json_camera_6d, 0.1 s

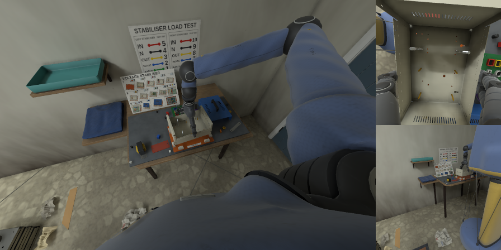R 6 -13 835, 0 60 80, -35 -75 57, 152, tips 0 -100 172, 15 98 174, -15 98 174. Base. Head -17 53. Camera 1583, 0 -60 -80
{"arm": {"position": [0.006, -0.013, 0.835], "rotation": [-0.937, 0.279, -0.210, -0.349, -0.748, 0.565], "gripper": 0.152, "thumb": [0.000, -0.100, 0.172], "index": [0.015, 0.098, 0.174], "middle": [-0.015, 0.098, 0.174]}, "base": [0.000, 0.000, 0.000], "head": [-0.301, 0.918]}

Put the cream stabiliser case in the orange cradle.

{"arm": {"position": [0.012, -0.005, 0.845], "rotation": [-0.953, 0.243, -0.179, -0.302, -0.755, 0.582], "gripper": 0.152, "thumb": [0.000, -0.076, 0.181], "index": [0.015, 0.077, 0.181], "middle": [-0.015, 0.078, 0.181]}, "base": [0.000, 0.000, -0.001], "head": [-0.300, 0.918]}
